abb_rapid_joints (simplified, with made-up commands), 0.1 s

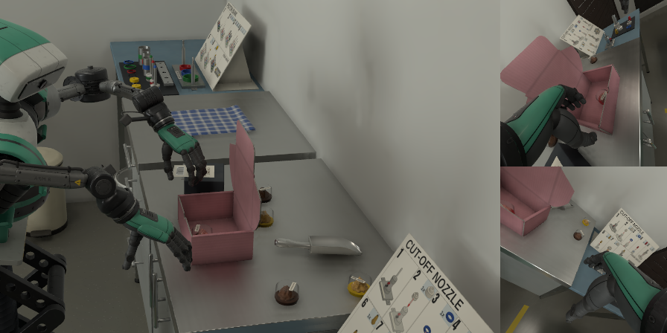R joints 52 135 -42 137 108 -39 18, 361 -389 1025, 0 0 -100, 100 0 0, 96, tips 15 -12 123, 21 106 124, 4 106 125, -13 107 122, -28 104 102. L joints 93 52 -76 123 75 -58 24, 464 32 1004, 9 -11 -99, -64 75 -14, 62, tips 15 -8 124, 21 -85 125, 4 -85 125, -12 -86 122, -28 -88 109. Torso joints 221. Base. Camera 260 -1684 1851, 20 88 -43, 98 -20 4
T_ROB_R: MoveAbsJ [51.9,134.8,-42.2,136.5,108.2,-38.8,17.6], v10, fine, tool0;
T_ROB_R: g_MoveTo 96.0;
T_ROB_R: Set_thumb [14.9,-12.0,123.1];
T_ROB_R: Set_index [21.1,105.6,124.2];
T_ROB_R: Set_middle [3.9,106.3,125.3];
T_ROB_R: Set_ring [-12.6,106.7,121.6];
T_ROB_R: Set_little [-28.2,104.3,102.2];
T_ROB_L: MoveAbsJ [93.3,52.3,-76.3,122.7,75.2,-57.7,24.3], v10, fine, tool0;
T_ROB_L: g_MoveTo 62.1;
T_ROB_L: Set_thumb [14.9,-7.9,124.3];
T_ROB_L: Set_index [21.4,-85.0,125.1];
T_ROB_L: Set_middle [3.9,-85.0,125.1];
T_ROB_L: Set_ring [-12.4,-85.7,121.7];
T_ROB_L: Set_little [-28.0,-88.1,109.4];
Set_torso [221.3];
Set_base [0.0,0.0,0.0];

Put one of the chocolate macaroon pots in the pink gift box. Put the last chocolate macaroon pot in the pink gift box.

T_ROB_R: MoveAbsJ [51.8,134.8,-42.1,136.6,108.1,-38.8,17.8], v300, fine, tool0;
T_ROB_L: MoveAbsJ [93.2,52.4,-76.3,122.7,75.3,-57.6,24.2], v150, fine, tool0;
T_ROB_L: Set_thumb [15.0,-8.0,124.3];
T_ROB_L: Set_index [21.4,-85.2,125.1];
T_ROB_L: Set_middle [4.0,-84.9,125.1];
T_ROB_L: Set_ring [-12.3,-85.5,121.7];
Set_base [0.3,-30.2,6.3];
